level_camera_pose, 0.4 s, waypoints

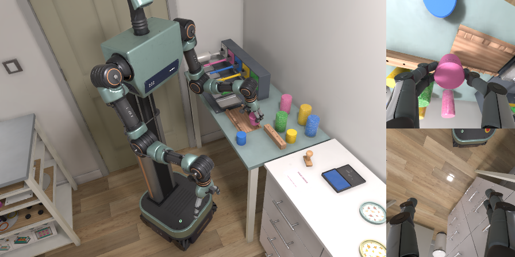R -52 1046 693, 0 100 0, 60 0 80, 126, tips 0 -75 146, 12 74 147, -12 74 147. L 228 1020 1206, 17 97 20, -57 -6 82, 42, tips 0 29 145, 12 -30 146, -12 -30 146. Base. Camera 1976, -7 66 74, 99 10 0
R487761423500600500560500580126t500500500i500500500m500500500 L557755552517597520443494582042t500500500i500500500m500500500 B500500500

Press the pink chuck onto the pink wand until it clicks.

L542742583542576550439482578027t500468486i500526491m500527491
